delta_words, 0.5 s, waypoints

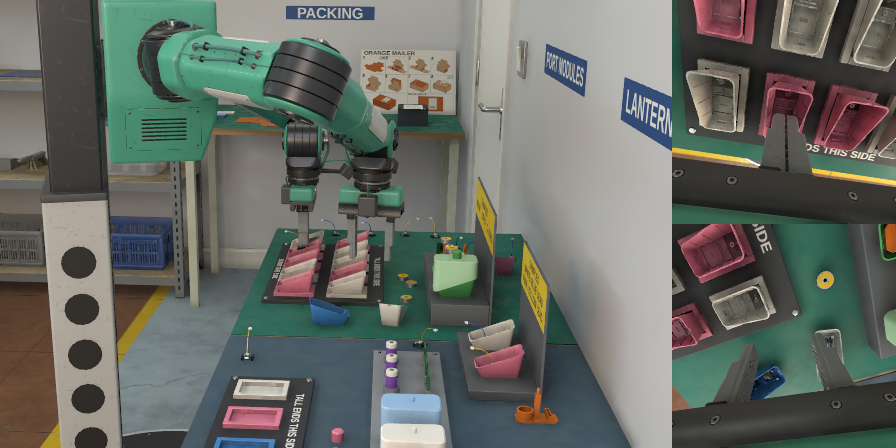R 67 479 1535, 0 100 1, 97 0 -23, 53. L -63 530 1787, 0 100 0, -5 0 -100, 0. Base. Camera 1382, 0 27 96, 100 -1 0

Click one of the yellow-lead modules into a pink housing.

R right 0 L down 13 tipaway 0 close 1 B500500500
